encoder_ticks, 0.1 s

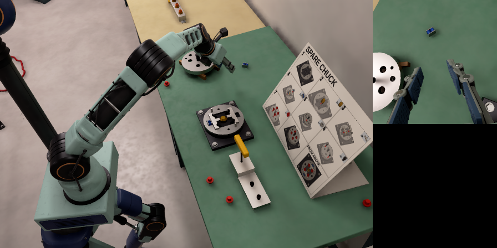R joints -11 48 50 89 116 -34 41, 528 489 99, 37 39 -84, 73 -68 0, 50. Torso joints 330. Base. Camera 416 -611 1015, -5 66 -75, 99 -6 -12
1919,2599,2618,3064,3366,1660,2518,50,330,0,0,2048

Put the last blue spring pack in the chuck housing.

1930,2714,2687,2919,3398,1620,2299,50,330,0,0,2048
